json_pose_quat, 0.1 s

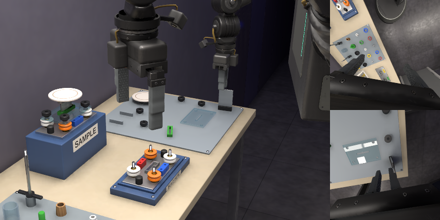R 305 -541 106, 0 0 -100, -24 -97 0, 22. L 419 359 400, 0 0 -100, -61 79 0, 110. Camera 267 1093 728, 13 -90 -41, -99 -15 1
{"right": {"position": [0.305, -0.541, 0.106], "rotation": [0.000, -0.993, 0.120, 0.002], "gripper": 0.022}, "left": {"position": [0.419, 0.359, 0.400], "rotation": [0.001, 0.323, -0.946, 0.002], "gripper": 0.110}}

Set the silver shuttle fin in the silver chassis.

{"right": {"position": [0.295, -0.564, 0.103], "rotation": [0.000, -0.995, 0.100, 0.001]}, "left": {"position": [0.420, 0.360, 0.400]}}
